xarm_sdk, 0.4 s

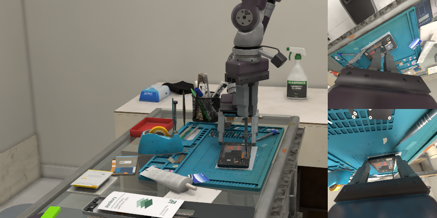R 402 74 25, -8 59 -80, -99 -14 0, 74. L 358 177 136, 0 -1 -100, 60 80 0, 14. Base. Camera 121 1414 486, 33 -91 -26, -94 -33 -3
right.set_servo_cartesian([402.3, 74.3, 25.2, -179.6, 36.9, -81.8])
right.set_gripper_position(673)
left.set_servo_cartesian([358.2, 177.4, 136.2, -179.9, 0.4, 142.9])
left.set_gripper_position(124)
base.move(0.0, 0.0, 0.0)

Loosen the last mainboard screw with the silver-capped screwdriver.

right.set_servo_cartesian([402.2, 74.1, 25.4, -179.8, 37.0, -81.8])
right.set_gripper_position(615)
left.set_servo_cartesian([357.0, 177.2, 134.5, -179.7, 0.1, 196.2])
left.set_gripper_position(0)
base.move(0.0, 0.1, 0.0)
